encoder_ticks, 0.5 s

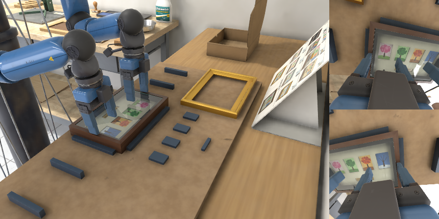R joints -17 1 108 3 -103 18, 434 -91 69, 7 8 -99, 0 -100 -8, 71. L joints -18 1 107 3 -103 19, 435 87 69, 7 -8 -99, 0 -100 8, 70. Torso joints 784. Base. Camera 886 -563 515, -40 74 -55, 88 47 -2
1849,2055,3276,2085,876,2258,71,1843,2060,3270,2084,873,2262,70,784,0,0,2048

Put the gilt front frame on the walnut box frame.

1851,2054,3283,2085,869,2256,78,1844,2061,3275,2084,868,2261,85,784,0,0,2048
